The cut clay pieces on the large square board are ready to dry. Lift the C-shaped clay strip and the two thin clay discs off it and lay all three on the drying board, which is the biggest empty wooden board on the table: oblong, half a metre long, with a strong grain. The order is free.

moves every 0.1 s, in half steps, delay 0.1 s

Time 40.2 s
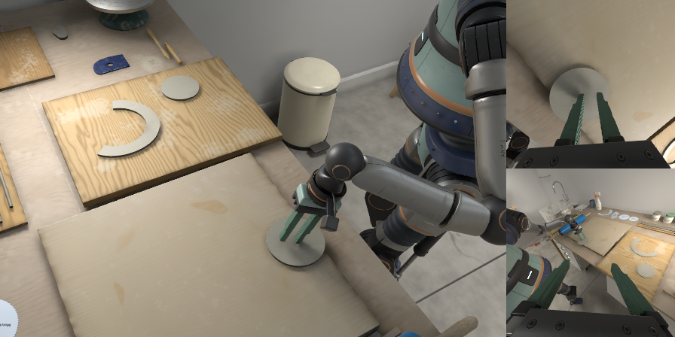C547 R543628545481552416410524536080e601649615 L531723406471596497405471492023e615676388

hold
hold
L513504507500506500500
L523504514500510500500
L529502517502510500500
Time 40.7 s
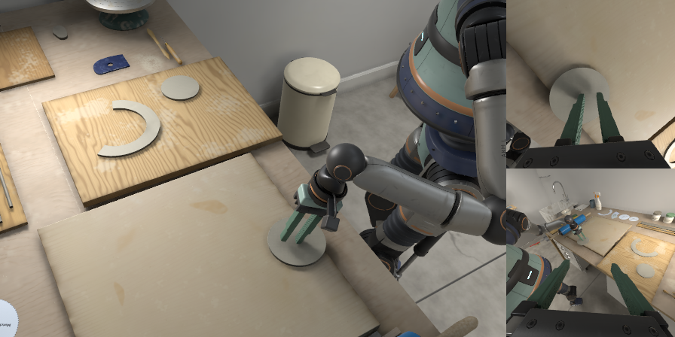C547 R543628545481551416410524536080e601649615 L532723407471596497405471494022e616676388

L527498515502508500500
L519492509502506500500
L510486502503504503500
L512482501505506512500
L519480498509510521500
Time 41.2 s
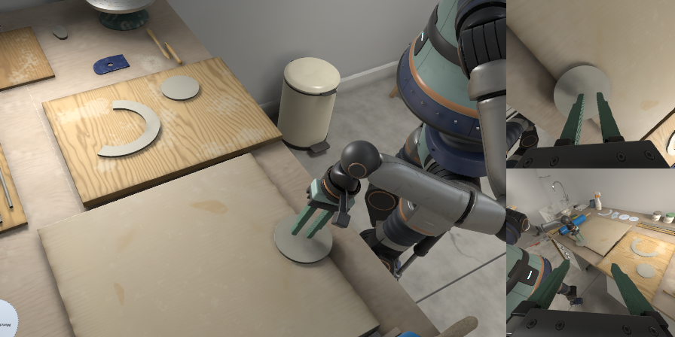C547 R543628545481551416410524536080e601649615 L537721409468595501405468499023e622675388

L525480498514514526500
L528480496513516530500
L528484494515516532500
L529488492515514532500e583498557
L529494491515514530500e566508565
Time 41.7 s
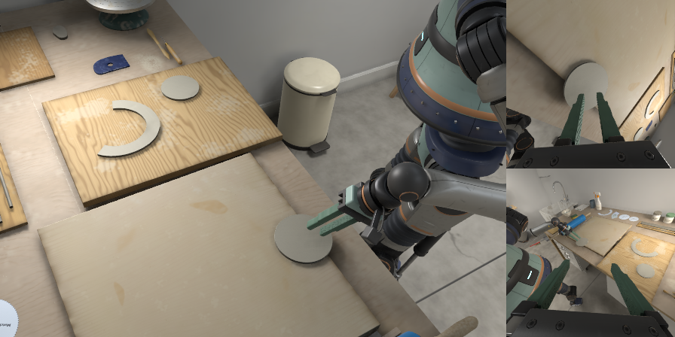C547 R543628545481551416410524535080e601649615 L544716409446582519417444505023e645675398

L530498489515516530500e551518572
L530500489515516532500e534524574
L529502492513516532500e523520559
L531506493513516532500e512516544
L529510491515516532500
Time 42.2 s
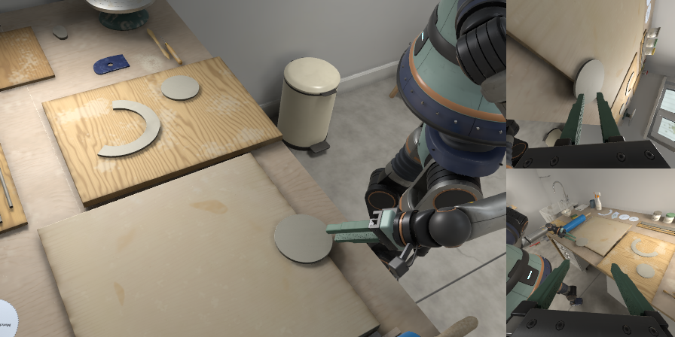C547 R543628545481551416410524535080e601649615 L552715406429560537438422506023e657679415

L522518493514514528500
L515530496511512523500
L509536498506508518500
L504536501503506511500
L501526502
